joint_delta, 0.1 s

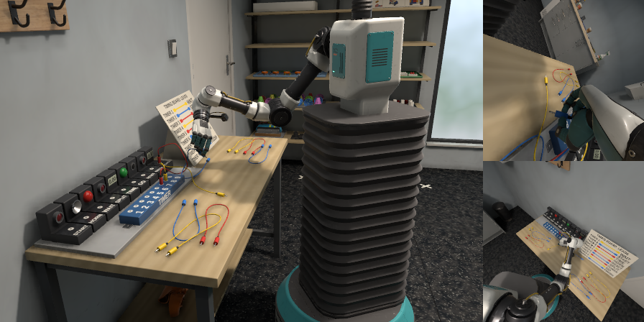R joints 27 19 87 65 -94 -92, 532 -216 830, 35 16 -92, -11 99 13, 1, tips 18 34 107, 19 56 108, 6 45 62, -10 43 55, -22 42 50. Torso joints 336. Base. Camera 739 1175 1307, -24 -91 -34, -96 27 -3

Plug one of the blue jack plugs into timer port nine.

R499484502482570435499t501511494i501491495m500500500r500500500l500500500 B500500500
